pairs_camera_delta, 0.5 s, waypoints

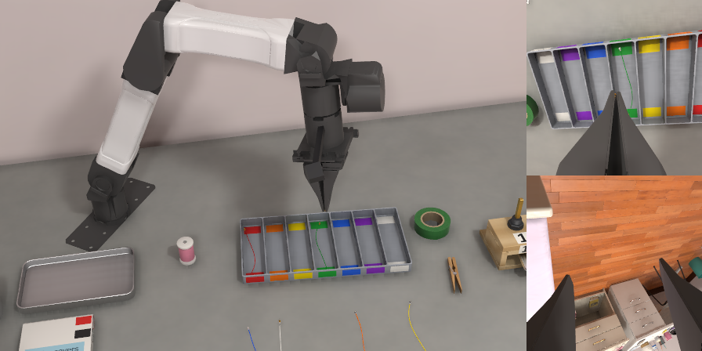R -338 398 792, 53 78 32, 79 -60 15, 75. L 96 44 1151, 14 84 53, -95 -4 32, 2. Camera 1668, -6 -77 -63

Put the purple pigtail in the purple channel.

R: position x=+0 y=+0 z=+0 | L: position x=+70 y=+9 z=+17 rotation rx=-1.6 ry=+0.7 rz=-2.5 grip=-1
